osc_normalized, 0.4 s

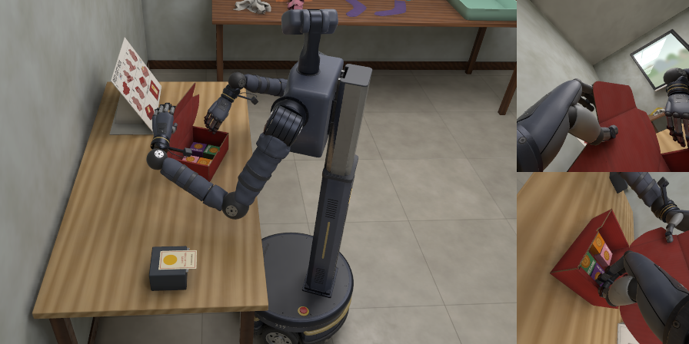R 433 -119 872, 40 2 -92, -1 100 1, 0, tips 10 43 123, 22 55 127, 4 53 125, -13 47 122, -27 49 110. L 517 78 1031, 18 -92 -34, -14 32 -94, 45, tips 19 -16 124, 21 -77 125, 4 -77 126, -12 -77 122, -28 -79 110. Base. Camera -214 1536 2069, 20 -75 -62, -96 -29 4

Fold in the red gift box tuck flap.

[0.000, 0.000, 0.000, 0.000, 0.000, 0.000, 1.00, 0.000, 0.000, 0.000, 0.000, 0.000, 0.000, 0.000, 0.000, 0.000, 0.000, 0.000, 0.000, 0.000, 0.000, 0.000, -0.053, -0.012, -0.025, 0.084, -0.412, -0.151, 0.09, -0.020, -0.005, -0.001, 0.000, 0.000, 0.000, 0.000, 0.000, 0.000, 0.000, 0.000, 0.000, 0.000, 0.000, 0.000, 0.000, 0.000, 0.000]
